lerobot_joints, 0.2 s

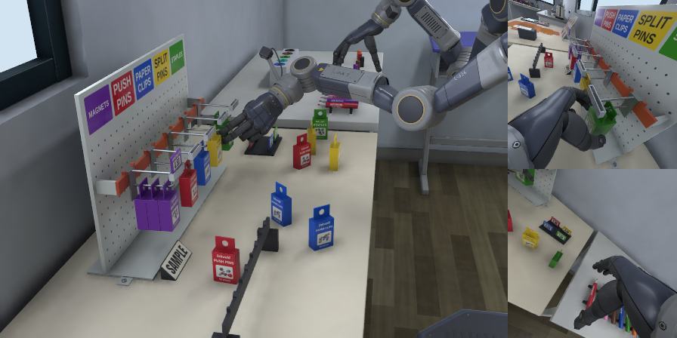R joints 66 46 -50 114 42 -98 10, 462 -324 982, 0 0 -100, 100 0 0, 96, tips 15 -12 123, 21 106 124, 4 106 125, -13 107 122, -28 104 102. L joints -22 57 -12 35 -49 -75 144, 742 88 922, 79 0 -62, -1 -100 0, 59, tips 15 -10 125, 24 -83 126, 7 -83 125, -10 -41 62, -22 -40 57. Torso joints 569. Base. Camera 385 1330 1388, 21 -89 -40, -98 -22 -3
{"right_j1.pos": 65.6, "right_j2.pos": 45.8, "right_j3.pos": -49.9, "right_j4.pos": 113.7, "right_j5.pos": 41.8, "right_j6.pos": -98.4, "right_j7.pos": 10.4, "right_grip.pos": 100, "right_thumb_x.pos": 14.9, "right_thumb_y.pos": -12.1, "right_thumb_z.pos": 123.1, "right_index_x.pos": 21.1, "right_index_y.pos": 105.6, "right_index_z.pos": 124.2, "right_middle_x.pos": 3.9, "right_middle_y.pos": 106.3, "right_middle_z.pos": 125.3, "right_ring_x.pos": -12.5, "right_ring_y.pos": 106.7, "right_ring_z.pos": 121.6, "right_little_x.pos": -28.2, "right_little_y.pos": 104.4, "right_little_z.pos": 102.2, "left_j1.pos": -21.8, "left_j2.pos": 57.1, "left_j3.pos": -12.2, "left_j4.pos": 35.1, "left_j5.pos": -49.0, "left_j6.pos": -75.2, "left_j7.pos": 144.4, "left_grip.pos": 61, "left_thumb_x.pos": 14.8, "left_thumb_y.pos": -9.6, "left_thumb_z.pos": 124.7, "left_index_x.pos": 23.7, "left_index_y.pos": -83.2, "left_index_z.pos": 125.5, "left_middle_x.pos": 6.6, "left_middle_y.pos": -83.4, "left_middle_z.pos": 125.3, "left_ring_x.pos": -10.0, "left_ring_y.pos": -40.9, "left_ring_z.pos": 62.0, "left_little_x.pos": -21.8, "left_little_y.pos": -40.5, "left_little_z.pos": 56.7, "t1.pos": 569.2, "forward.pos": 0.0, "left.pos": 0.0, "turn_left.pos": 0.0}

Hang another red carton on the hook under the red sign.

{"right_j1.pos": 65.6, "right_j2.pos": 45.8, "right_j3.pos": -49.9, "right_j4.pos": 113.8, "right_j5.pos": 41.8, "right_j6.pos": -98.5, "right_j7.pos": 10.4, "right_grip.pos": 100, "right_thumb_x.pos": 14.9, "right_thumb_y.pos": -12.0, "right_thumb_z.pos": 123.1, "right_index_x.pos": 21.1, "right_index_y.pos": 105.6, "right_index_z.pos": 124.3, "right_middle_x.pos": 3.9, "right_middle_y.pos": 106.3, "right_middle_z.pos": 125.3, "right_ring_x.pos": -12.6, "right_ring_y.pos": 106.7, "right_ring_z.pos": 121.6, "right_little_x.pos": -28.2, "right_little_y.pos": 104.3, "right_little_z.pos": 102.2, "left_j1.pos": -21.4, "left_j2.pos": 53.4, "left_j3.pos": -12.3, "left_j4.pos": 42.2, "left_j5.pos": -48.4, "left_j6.pos": -76.3, "left_j7.pos": 140.8, "left_grip.pos": 62, "left_thumb_x.pos": 14.9, "left_thumb_y.pos": -9.4, "left_thumb_z.pos": 124.7, "left_index_x.pos": 23.7, "left_index_y.pos": -83.5, "left_index_z.pos": 125.5, "left_middle_x.pos": 6.6, "left_middle_y.pos": -83.5, "left_middle_z.pos": 125.3, "left_ring_x.pos": -10.0, "left_ring_y.pos": -40.9, "left_ring_z.pos": 64.0, "left_little_x.pos": -21.5, "left_little_y.pos": -40.4, "left_little_z.pos": 57.5, "t1.pos": 569.2, "forward.pos": -0.1, "left.pos": 0.0, "turn_left.pos": 0.0}
